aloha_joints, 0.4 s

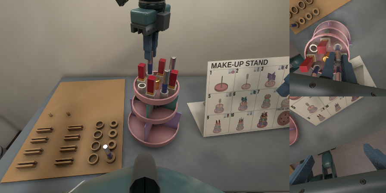R joints 137 80 -102 121 -64 115 -125, 302 -351 320, -1 -1 -100, -16 -99 1, 110. L joints 124 4 -108 68 -53 90 -68, 483 -17 311, 0 0 -100, 80 -60 0, 15. Torso joints 317. Base. Camera 111 0 498, 71 0 -70, 0 -100 0
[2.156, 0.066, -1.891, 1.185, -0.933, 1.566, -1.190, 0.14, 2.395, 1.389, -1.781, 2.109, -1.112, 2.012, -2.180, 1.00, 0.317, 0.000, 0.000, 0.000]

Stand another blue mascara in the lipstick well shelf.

[2.146, 0.069, -1.895, 1.200, -0.941, 1.550, -1.183, 0.00, 2.394, 1.389, -1.782, 2.109, -1.112, 2.012, -2.180, 1.00, 0.317, 0.000, 0.000, 0.000]
